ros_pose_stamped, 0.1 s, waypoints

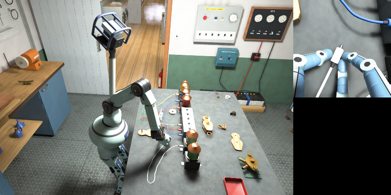R 435 -105 15, 34 47 -81, 84 -54 4, 12, tips 0 -28 146, 8 3 149, -4 3 147. Base. Camera 352 -1206 1196, -7 82 -57, 100 9 1
pose: {position: {x: 0.4348, y: -0.1052, z: 0.0153}, orientation: {x: -0.832, y: -0.463, z: -0.278, w: 0.128}}
gripper: {position: 0.0121}
thumb: {thumb_x: 0.0000, thumb_y: -0.0284, thumb_z: 0.1460}
index: {index_x: 0.0082, index_y: 0.0028, index_z: 0.1487}
middle: {middle_x: -0.0040, middle_y: 0.0032, middle_z: 0.1467}
base: {forward: 0.0000, left: 0.0000, turn_left: 0.000}

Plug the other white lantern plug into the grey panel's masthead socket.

pose: {position: {x: 0.4371, y: -0.1063, z: 0.0054}, orientation: {x: -0.832, y: -0.466, z: -0.278, w: 0.121}}
gripper: {position: 0.0046}
thumb: {thumb_x: 0.0000, thumb_y: -0.0186, thumb_z: 0.1432}
index: {index_x: -0.0088, index_y: -0.0052, index_z: 0.1377}
middle: {middle_x: 0.0091, middle_y: -0.0048, middle_z: 0.1387}
base: {forward: 0.0000, left: -0.0001, turn_left: 0.000}
